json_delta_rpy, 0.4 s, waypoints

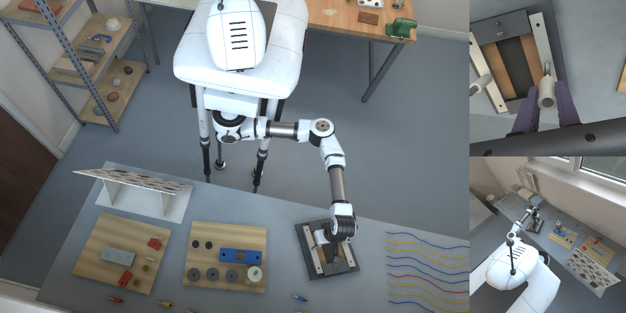R 568 448 173, 0 0 -100, 39 -92 0, 21. Base. Camera 888 141 1284, -48 -8 -87, -22 98 3

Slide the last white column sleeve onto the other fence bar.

{"arm": {"position": {"x": 0.3, "y": 0.0, "z": -11.1}, "rotation": {"roll": 0.5, "pitch": 0.4, "yaw": 0.0}, "grip": 0.00}}
